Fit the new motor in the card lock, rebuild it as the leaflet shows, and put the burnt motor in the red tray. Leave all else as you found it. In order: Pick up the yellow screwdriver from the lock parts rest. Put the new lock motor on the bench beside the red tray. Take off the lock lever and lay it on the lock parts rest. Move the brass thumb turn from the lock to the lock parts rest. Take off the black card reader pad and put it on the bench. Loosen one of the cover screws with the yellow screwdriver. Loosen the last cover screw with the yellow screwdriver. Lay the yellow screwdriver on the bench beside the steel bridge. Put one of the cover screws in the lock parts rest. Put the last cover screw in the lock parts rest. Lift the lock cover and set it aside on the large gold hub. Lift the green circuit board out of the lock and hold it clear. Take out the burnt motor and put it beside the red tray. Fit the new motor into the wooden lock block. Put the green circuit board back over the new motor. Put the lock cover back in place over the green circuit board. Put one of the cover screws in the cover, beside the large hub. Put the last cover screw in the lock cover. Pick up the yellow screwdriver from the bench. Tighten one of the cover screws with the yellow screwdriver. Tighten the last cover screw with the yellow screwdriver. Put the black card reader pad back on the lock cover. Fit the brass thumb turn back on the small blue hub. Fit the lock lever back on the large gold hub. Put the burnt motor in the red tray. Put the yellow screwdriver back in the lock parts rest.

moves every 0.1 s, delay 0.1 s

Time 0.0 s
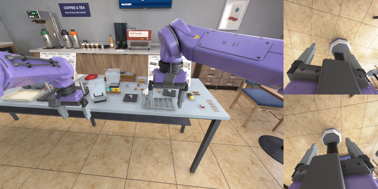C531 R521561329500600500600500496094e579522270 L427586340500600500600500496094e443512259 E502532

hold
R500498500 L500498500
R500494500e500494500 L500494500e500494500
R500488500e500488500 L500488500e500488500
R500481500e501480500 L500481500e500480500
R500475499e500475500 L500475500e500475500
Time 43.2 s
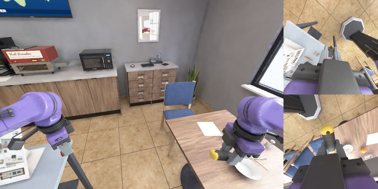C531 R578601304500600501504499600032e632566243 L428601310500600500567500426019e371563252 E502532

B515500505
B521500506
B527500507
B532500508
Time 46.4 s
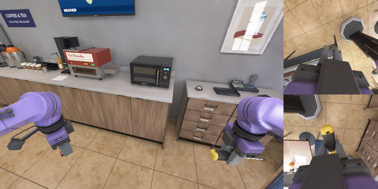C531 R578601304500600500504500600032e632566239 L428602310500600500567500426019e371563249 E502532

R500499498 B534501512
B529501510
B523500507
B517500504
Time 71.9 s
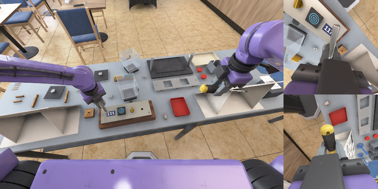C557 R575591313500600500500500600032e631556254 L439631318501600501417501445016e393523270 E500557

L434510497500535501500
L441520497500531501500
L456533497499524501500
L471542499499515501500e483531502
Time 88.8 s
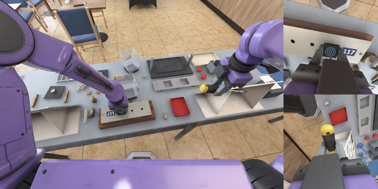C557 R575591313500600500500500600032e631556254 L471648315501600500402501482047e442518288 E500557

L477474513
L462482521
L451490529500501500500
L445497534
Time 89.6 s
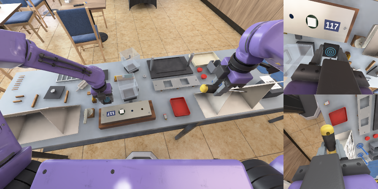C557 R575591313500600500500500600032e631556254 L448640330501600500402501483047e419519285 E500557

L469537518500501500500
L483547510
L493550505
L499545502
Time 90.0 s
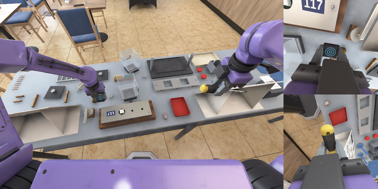C557 R575591313500600501500499600032e631556254 L435652337501600499401501484047e413532292 E500557

L501537500
L501528499
L501521499
L501513500501500500500
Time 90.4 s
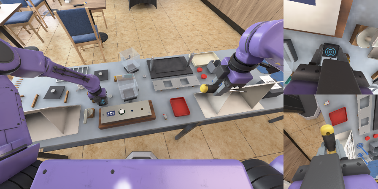C557 R575591313500600501500499600032e631556254 L435664337501600500401501484047e415539297 E500557

L501507500
hold
hold
hold
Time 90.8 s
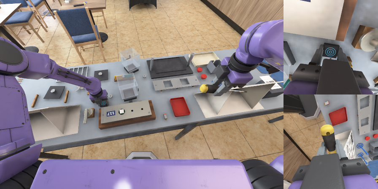C557 R575591313500600500500500600032e631556254 L435666337500600501401501484047e416539298 E500557

hold
L500500500500500500516
hold
hold
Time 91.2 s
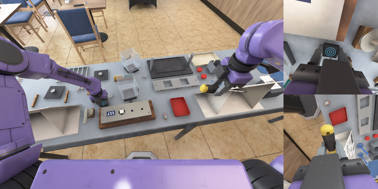C557 R575591313500600500500500600032e631556254 L435666337500600501401501484063e416539298 E500557

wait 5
R495500500500500502500 L499495500
R487501502500500505500 L499487500
R474503503500500509500 L499473500
R458505506500500515500 L500459500
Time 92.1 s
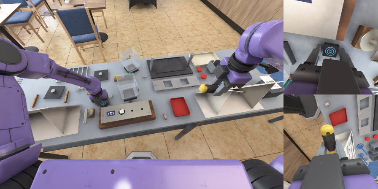C557 R574591313499600500500500600032e631556254 L435665337500600501401501484063e416539298 E500557

R445507507500500520500 L505446498499497499500
R435508508500500525500 L513438496497491497500
R431508509501500527500 L524435492495483494500e497464471
R429508510501500528500 L536436489492475492500e501467473
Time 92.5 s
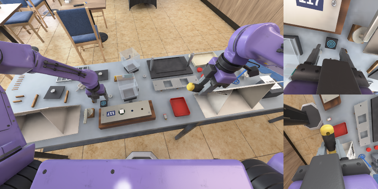C557 R556594316477597499500500600032e629554260 L437648337502600500402502479063e413526288 E500557

R428507511501500528500 L545438487491470490497e504471475
R428507511500500528500 L550440486490467489507e505474476
R428506510500500528500 L552441486489466488500e506476476
R428505510500501528500 L552441486489465488500
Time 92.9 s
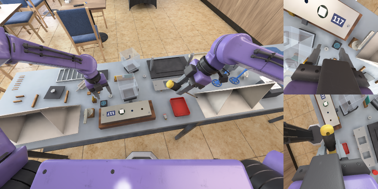C557 R533596319449586499499501600032e625554268 L451628333514599494415509448060e414516280 E500557

R430505509501501528500 L552441486489465487500
R435504509501501526500e486517528 L552441486489465487500
R445503508501501523500 L553441486489465487500
R457502506500501518500 L552440487489465488500
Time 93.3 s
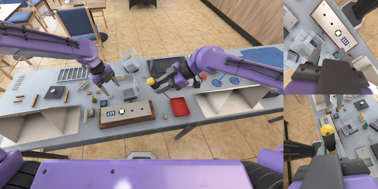C557 R511598322427568499499500600032e621558278 L467609329530595492442511419060e417509271 E500557

R472501504500501512500 L552440488489465488500
R485501502 L552440489489465488500
L550449489490468489500
L547464491492473490500
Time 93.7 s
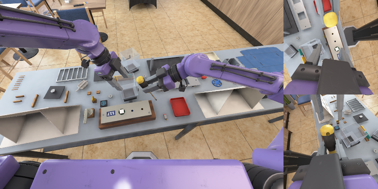C557 R502599323419558499500500600032e619561281 L484590325544590496478506403060e420503262 E500557

R499499500500500501500 L540486493494480492500
L533507497
L525520499
R500500501 L519525501e516503516
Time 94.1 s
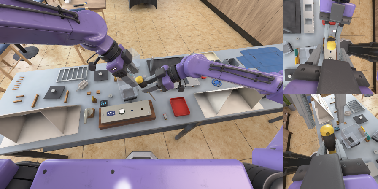C557 R501599323418557500500500600032e618561281 L496586323551586501500501400060e425502262 E500557

L514521500e513503513
Le508502508
L504505499500500500460
L500502499500500500460
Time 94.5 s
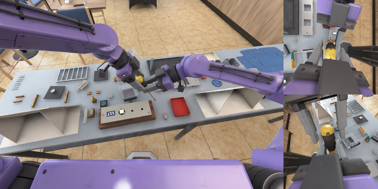C557 R501599323418557500500500600032e618561281 L501592323552586501500500400060e428503265 E500557

L499501500500500500460
L499501500500500500490
L500500500500500500490
L500500500500500500490
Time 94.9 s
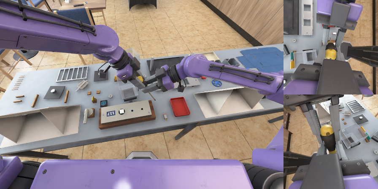C557 R501599323418557499500500600032e619561281 L501592323552585501500500400032e428503265 E500557

hold
hold
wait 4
R500499500500500500524
hold
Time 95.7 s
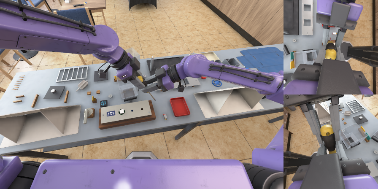C557 R501599323418557499500500600032e618561281 L501592323552585501500500400032e428503265 E500557

hold
hold
R504498499
R511493499
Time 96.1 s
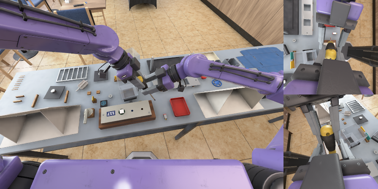C557 R501599323418557499500500600056e618561281 L501592323552586501500500400032e428503265 E500557

R524484499
R538476499
R551473498 L498500498500503500500
R562478497 L495501497501509501500
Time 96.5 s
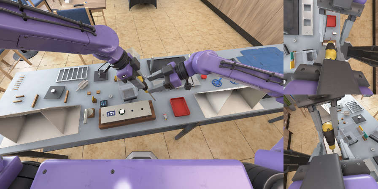C557 R512593323418558500500500600056e624561273 L501592323552585500500500400032e428503265 E500557

R568485496 L488502495503520503500
R572493495 L480503492505533504500
R573497494 L472504490507545506500
R573499494 L465506488508555507500e485514518
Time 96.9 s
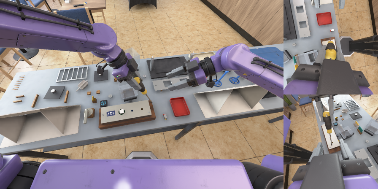C557 R534589322418557500500500600056e631564257 L495593321547588489470504405032e423506269 E500557

R573500493 L461507488509562508500e489513517
R574500493 L458508488509565508500
R573500493 L457508489509566509500
R571500494 L456507490509567509500
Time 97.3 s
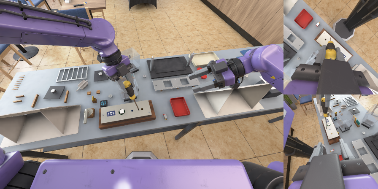C557 R554588320418557500500500600056e634567246 L485595318528592474421507439032e421509273 E500557

R561501494 L456507492509567507500
R548501495 L456507493509567504500
R532501497 L458507493509567500500
L459507494509567496500
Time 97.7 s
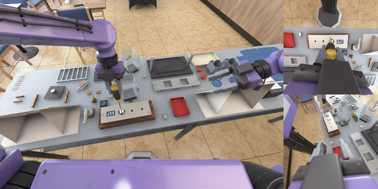C557 R573589319418557500500500600056e634570238 L470598315501596473400504509032e416512275 E500557

R507500499 L461506494509567493500
L462506494508567491500
L463506494507566490500e436545486
L464507494507566491500e434559486
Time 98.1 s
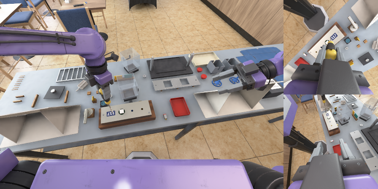C557 R576589319418557499500500600056e635570237 L457600313493599488441506580032e396522271 E500557

L469506495506558492500e442562486
L476505496505544494500e456557489
L484503497503531496500e469555496
L489502498503523497500e477558501
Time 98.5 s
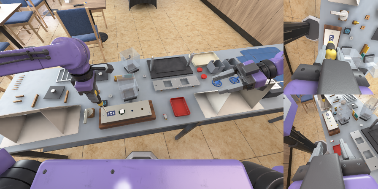C557 R576588319418558499500500600056e635570237 L449602311497600497493503600032e380541268 E500557

L491502498502520498500e481562503
L490503499502518498500e486561502
L490507499502515498500e490560501
L491508500502511498500e494547499
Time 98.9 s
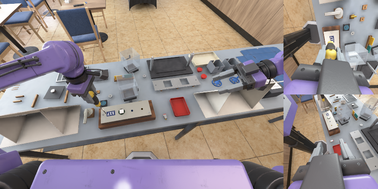C557 R576589319418558499500500600056e635570237 L445602310499600500515501599032e374560268 E500557

L494507500e497531499
R500500500
L500501499500501500500
hold
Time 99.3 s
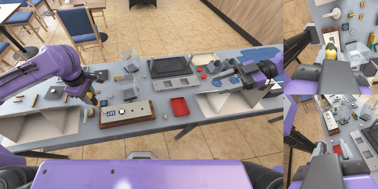C557 R576589319418558500500500600056e635570237 L444604311500600501520499598032e374568268 E500557

hold
L500502500501500505500
L499505500502500509500
L500506500502500509500
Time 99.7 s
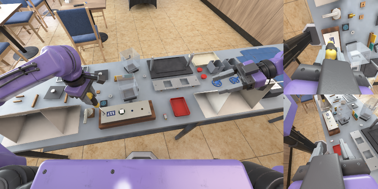C557 R576589319418558499500500600056e635570237 L444605310496600501520499598032e375568270 E500557

L500505500501500506500
L500507499
L500510499
L500509499499500498500
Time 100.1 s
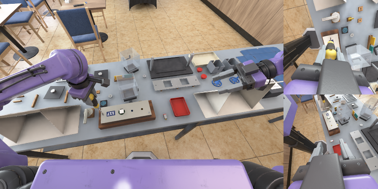C557 R576589319418558499500500600056e635570237 L444607310491600502520500598032e375568271 E500557

L500506500499500497500
L501506500499500495500
L501506500498501494500
L501506500498501493500e496511491
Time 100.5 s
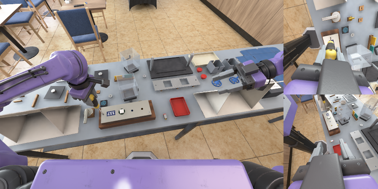C557 R576589319418557500500500600056e634570238 L444608311494600502520499598032e375569271 E500557

L501506500498497493500e495514491
L501506500499477494500e495510492
L501506501500454496500e498502495
L501506501500436498500e497497496
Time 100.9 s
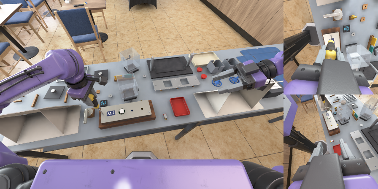C557 R576588319418558500500500600056e635570238 L444607310499600500509500600032e374570269 E500557

L501505501500428498500e498493497
L500504501500425499500e498494498
L500504501500424499500
L500504501500424499500
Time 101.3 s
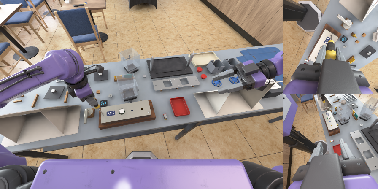C557 R576589319418557500500500600056e634570237 L444608310499600500437500578032e373569268 E500557

L500504501500424500500
L500504501500424500500
L500504501499423500500e500492499
L499504501499423500500e500495499
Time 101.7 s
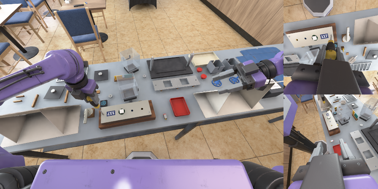C557 R576589319418557500500500600056e634570237 L444608311500600500400500495032e373565268 E500557

L499504501499424500500
L499504500499424500500
L499504500499424500500
L499504500499424500500
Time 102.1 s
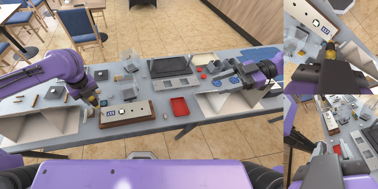C557 R576589319418557500500500600056e634570237 L444608311500600500429500429032e373563267 E500557

L499504500499424500500e500495499
L499504500498424500500
L499504500498423500500
L499504499498423499500
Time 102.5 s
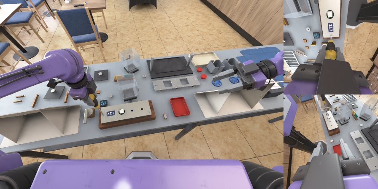C557 R576589319418557499500500600056e634570237 L444608311500600501516501401032e373560266 E500557

L499504499499424499500e499496497
L499504499499424499500
L500504499498424499500
L500504499498424499500
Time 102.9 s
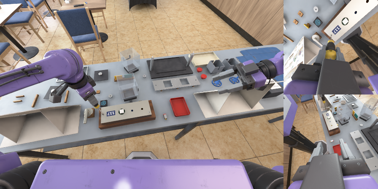C557 R576589319418558500500500600056e635570237 L444608311500600501578501437032e373558266 E500557

L500504499499424499500
L500504499499424499500e499495497
L500504499499424499500e500496498
L501504499499424498500e501495498
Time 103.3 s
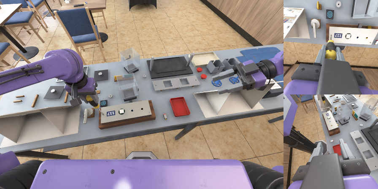C557 R576589319418557500500500600056e634570237 L444608311499600501597501526032e373555265 E500557

L501504499499423498500e500494497
L501504499500423499500e500493497
L501504499500427499500e500491496
L501504500500447499500
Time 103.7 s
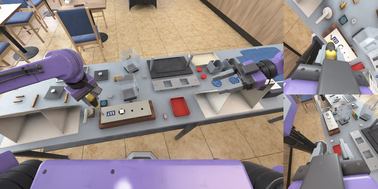C557 R576589319418558500500500600056e635570237 L444608311499600501545500589032e374552265 E500557

hold
hold
hold
hold
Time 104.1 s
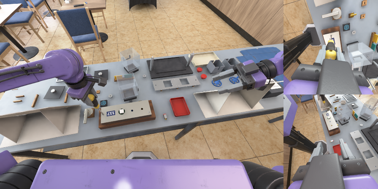C557 R576589319418558500500500600056e635570237 L444608310499600500521500598032e374550264 E500557

L500504500500499499500
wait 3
L500498501
L500493501500504499500
L500492501500523499500
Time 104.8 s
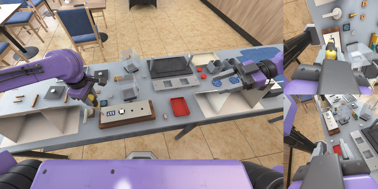C557 R576589319418558499500500600056e635570237 L444607310499600500521500598032e374550264 E500557

L500493500500546499500
L500497499500563499500
L500499500500572500500
L499500500500574500500e499510503
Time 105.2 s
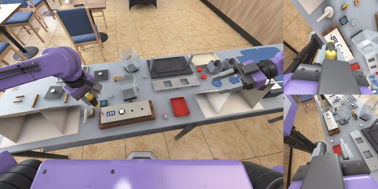C557 R576588319418558499500500600056e635570237 L444606310501600500564499577032e374551264 E500557

L499500501500575500500
L500500500500575500500
L500500500500576500500
L501499500500576500500e500509504
